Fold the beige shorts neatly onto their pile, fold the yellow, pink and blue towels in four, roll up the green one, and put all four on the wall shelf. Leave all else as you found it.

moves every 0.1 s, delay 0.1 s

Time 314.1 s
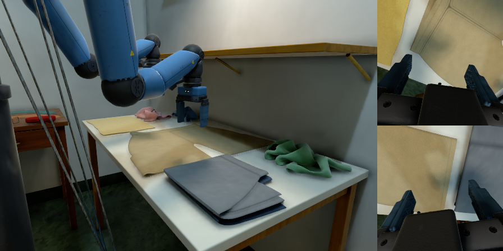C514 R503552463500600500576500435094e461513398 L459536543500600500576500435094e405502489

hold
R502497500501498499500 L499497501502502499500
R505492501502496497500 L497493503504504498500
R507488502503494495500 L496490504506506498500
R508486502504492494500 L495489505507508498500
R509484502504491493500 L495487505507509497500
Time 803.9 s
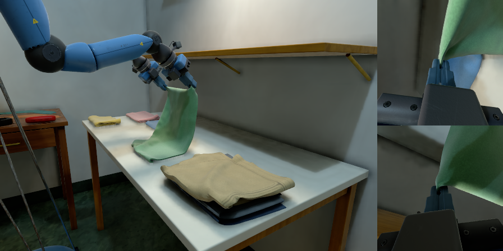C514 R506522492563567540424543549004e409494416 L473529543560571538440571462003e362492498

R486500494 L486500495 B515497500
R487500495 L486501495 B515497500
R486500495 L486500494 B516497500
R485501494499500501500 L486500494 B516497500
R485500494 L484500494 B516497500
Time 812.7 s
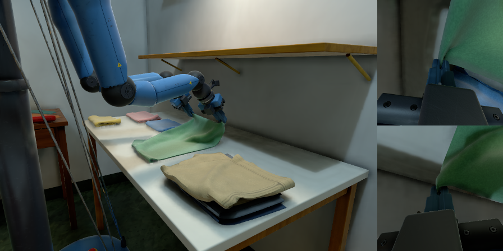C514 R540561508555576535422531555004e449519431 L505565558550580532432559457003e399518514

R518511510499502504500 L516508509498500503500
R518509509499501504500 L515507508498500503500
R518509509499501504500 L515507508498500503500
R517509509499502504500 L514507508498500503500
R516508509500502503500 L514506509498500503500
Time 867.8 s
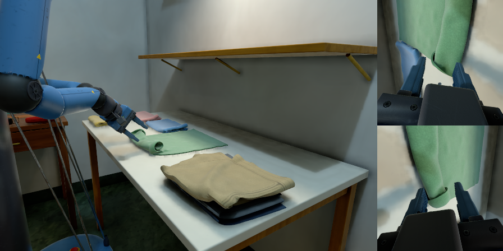C514 R453568487557568545554427542049e408514383 L435568518568568528437573474049e319513515

hold
hold
hold
R500504500497502504504 L501504499498500504505
R500509501495503507508 L503509500496499508508
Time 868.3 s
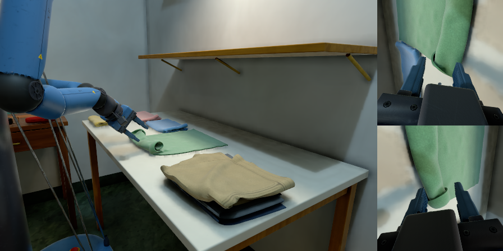C514 R454569488557568545554427542049e409514383 L436568519568568528437573474049e319513516

R501511502494504508500 L504511501496498510500
R502511501493504509512 L504512501496498510511
R501510501494504509500 L503512501495499510500
R501511500494504508500 L502511501495499510500
R501511501495503507500 L502510501497499508500
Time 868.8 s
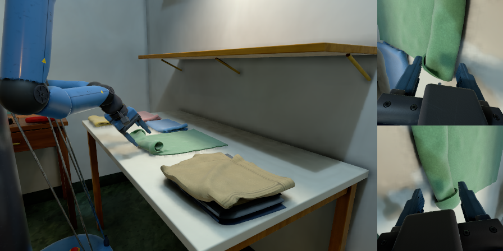C514 R454574488549581533567441545061e407517391 L437574519554581524426559467061e326516512

R502511502496501506500 L503511501498499506500
R503511502497500504500 L503511502498500505500
R504511502498500504500 L503511502498500504500
R504509502498500503500 L504509502498500503500
R503506502498500502493 L503506502499500502493
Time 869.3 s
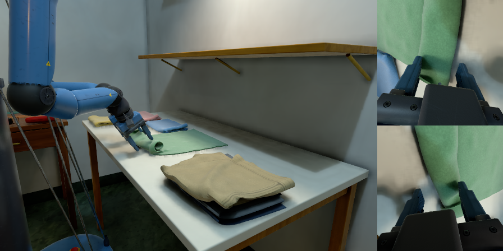C514 R455580489541587527573451547061e407518398 L439580520544587520420549464061e334518510

R503503502500500500500 L503503502
R503502502501500499487 L503502502500500499487
R503501502501500498500 L503501502501500498500
R504501502501500497487 L503501503501500497492
R503501501502500498500 L503500503501500497500
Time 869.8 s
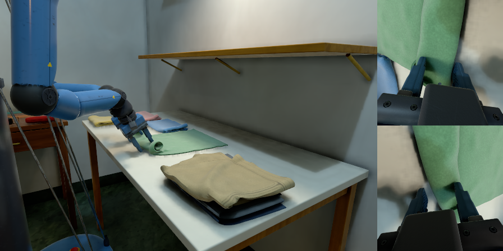C514 R457583490541588526574452547048e407519400 L441583521544588520420548464048e336519509

R502501501502500498495 L502500502501500498496
R502500501502500497500 L502500502502500497500
R502500502502500497496 L502500502502500496495
R503500502502500497500 L502501502502500496496
R503500502502500496494 L502501502502500496497
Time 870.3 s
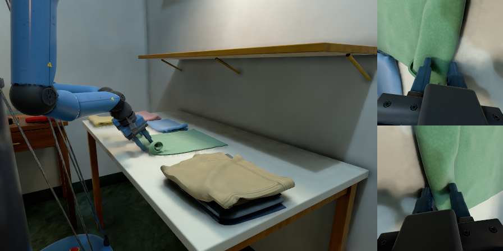C514 R459583491545585529571447546033e407519399 L442583522549585522423553465031e335518509

R502500501503500496500 L502500502502500496500
R502501501503500496496 L502500501502500496490
R502501502502500496500 L502500501502500496500
R502500502502500496496 L502501502502500496497
R502500502503500496500 L502501502502500495500
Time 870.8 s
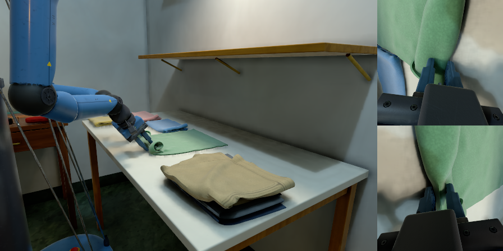C514 R460584492551580532567440543023e408519398 L443583523555580525427560467021e333518509

R502501501503500496497 L502500502502500495497
R502500501503500496500 L501500502502500496500
R502500501503500496495 L501501501502500496496
R502501500503500495500 L501501501502500495500
R501501501502500496500 L501501501502500495500
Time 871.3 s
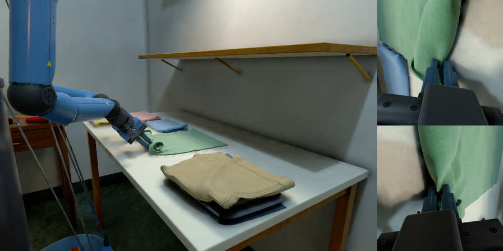C514 R461584492557574536562433540011e408518397 L444584524561574528433567470011e331518510

R500501501501500498500 L501500501
hold
hold
L500500500
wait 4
R502500500
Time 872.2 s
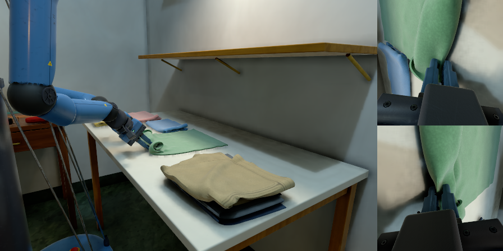C514 R462584493559571538560429538011e408518396 L444584524565571529436571471011e331517510

hold
hold
hold
R499500499501500499497 L500501501500500499497
R499501499501501498496 L500501501501500499495
hold
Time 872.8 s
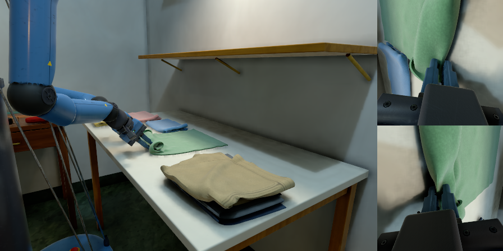C514 R462584493560570538559429538011e408518396 L444584525565570529436571471011e331517510

L500500500
R499501500500500500500 L500500501500500499503
L500500501500500500500
R500501499498500503500 L499500500499500503500
R500500499496500505500 L499500500498500505500
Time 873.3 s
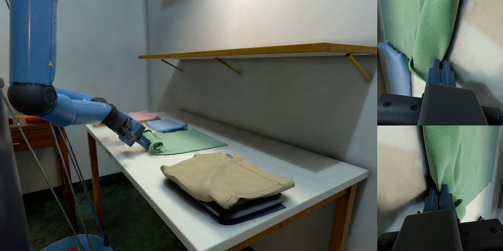C514 R462584493561569538559428537008e409518396 L444584525566569530437572471004e330517510

R499499499495500507500 L499499500496500508497
R499498499494500509500 L499497499495500510500
R500496500494500510500 L500495499495500511500
R500494500494500511500 L500495500495500511509
R499494500493500511500 L500494500495500511500
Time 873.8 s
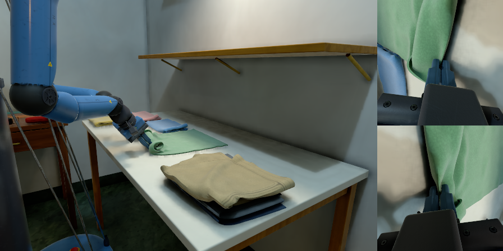C514 R461583492551580532568440543007e408519399 L444583524554581524426559467003e334518509

R499493500493500510500 L500493500495500511500
R500493500494500510500 L500494500495500511500
R501495500494500510500 L500495500495500511500
R501496501493500510500 L500496500495500511500
R501497500493500510500 L501496501495500511500
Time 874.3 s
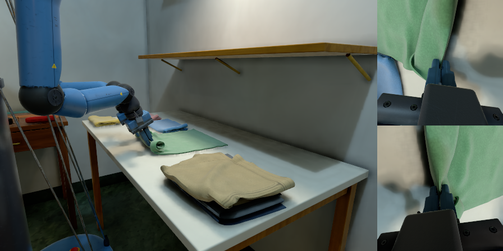C514 R461580492533592522578460549007e409520407 L444580524536592516416540462005e343520508

R501497500493500510500 L501497501495500511500
R502497501493500510500 L502497501495500511500
R503496502493500510500 L502497502496500511500
R503496502493500510500 L503497502495500512500
R503497502493500510500 L503497502495499512500
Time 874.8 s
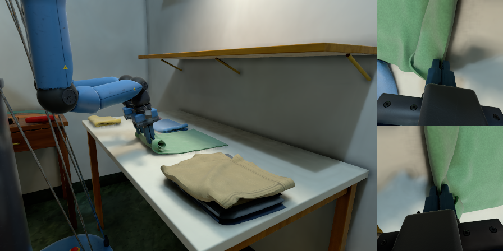C514 R462578493515598510583482553007e413521418 L444578525517598507410518460005e356521509

R504498502493500510500 L504497502495499511500
R504497502494500510500 L504497502495500511500
R504497502494500510500 L504497503495500510500
R502498502496501506500 L502498502497500506500
hold
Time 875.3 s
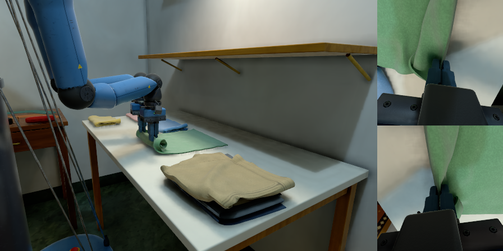C514 R464577494496600498584504554007e421520429 L447577526496600498409495459005e371520512

hold
hold
hold
hold
hold
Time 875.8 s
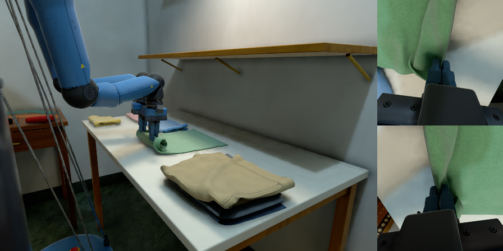C514 R464577494495600497585506553007e422520430 L447577526494600497409493459005e372519512

R500498499498499503500 L500498499499500503500
R499495498496499506500 L499495498498500506500
R499494499495500507500 L499494498497500507500
R499494499495500507497 L499495499496500507497
R499495499496500507500 L500495499496500507500
